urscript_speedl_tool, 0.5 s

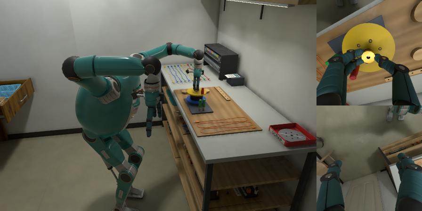R -31 489 823, 0 100 0, 21 0 98, 126, tips 0 -75 146, 12 74 147, -12 74 147. L 260 650 1569, 0 100 -1, 32 1 95, 22, tips 0 19 145, 12 -21 146, -12 -18 146. Base. Camera 785, -1 45 89, 100 2 0

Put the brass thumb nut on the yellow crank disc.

speedl(in_tool([0.000, 0.000, 0.000, 0.00, 0.00, 0.00]), a=5) # right
rq_move(0) # right
set_thumb([0.000, 0.000, 0.000]) # right
set_index([0.000, 0.000, 0.000]) # right
set_middle([0.000, 0.000, 0.000]) # right
speedl(in_tool([-0.003, -0.003, 0.000, 0.00, 0.00, 2.14]), a=5) # left
rq_move(241) # left
set_thumb([0.000, 0.000, 0.000]) # left
set_index([0.000, 0.000, 0.000]) # left
set_middle([0.000, 0.000, 0.000]) # left
set_base([0.000, 0.000, 0.000])
